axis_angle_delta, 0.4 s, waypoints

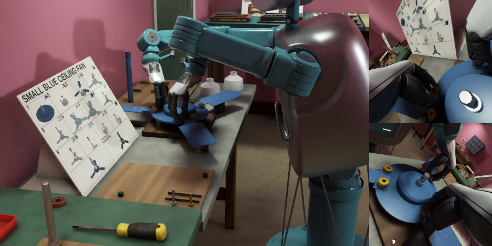R 608 -30 77, 0 0 -100, -40 92 0, 14, tips 15 32 125, 24 61 125, 7 60 125. L 506 77 77, 0 0 -100, -45 -89 0, 13, tips 15 -32 124, 24 -61 125, 6 -60 125. Base. Camera 146 1512 616, 22 -91 -36, -97 -23 -2

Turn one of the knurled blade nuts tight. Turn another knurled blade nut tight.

right position: 0.0 0.0 0.0; rotation: 0.00 -0.01 -1.00 32.0; gripper: 0.0; thumb: 0.3 2.3 -0.9; index: -0.2 -1.1 -0.4; middle: -0.1 -0.9 -0.5
left position: 0.0 0.0 0.0; rotation: 0.01 0.00 -1.00 31.6; gripper: 0.0; thumb: 0.2 -2.4 -1.0; index: -0.2 1.2 -0.5; middle: -0.1 1.2 -0.6
base: 0.0 0.0 0.0
